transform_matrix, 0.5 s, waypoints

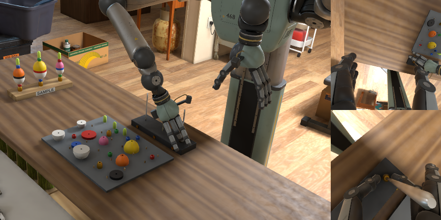R 400 -57 46, -20 47 -86, 80 58 13, 24, tips 0 -21 144, 23 91 139, 0 21 147, -23 91 139. L 527 189 346, 0 0 -100, 0 -100 0, 126, tips 0 76 145, 23 -74 147, 0 -74 147, -23 -74 147. Base. Camera 1560 603 844, -75 -47 -46, -57 82 8
right matrix: -0.563 0.801 -0.202 0.400 0.662 0.584 0.470 -0.057 0.495 0.131 -0.859 0.046; gripper: 0.024; thumb: 0.000 -0.021 0.144; index: 0.023 0.091 0.139; middle: 0.000 0.021 0.147; ring: -0.023 0.091 0.139
left matrix: 1.000 0.000 -0.003 0.527 0.000 -1.000 0.000 0.189 -0.003 0.000 -1.000 0.346; gripper: 0.126; thumb: 0.000 0.076 0.145; index: 0.023 -0.074 0.147; middle: 0.000 -0.074 0.147; ring: -0.023 -0.074 0.147
base: 0.000 0.000 0.000

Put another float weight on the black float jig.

right matrix: -0.563 0.801 -0.201 0.408 0.662 0.583 0.471 -0.059 0.495 0.132 -0.859 0.164; gripper: 0.026; thumb: 0.000 -0.024 0.145; index: 0.023 0.102 0.129; ring: -0.023 0.102 0.129
left matrix: 1.000 0.000 -0.003 0.527 0.000 -1.000 0.001 0.189 -0.003 -0.001 -1.000 0.346
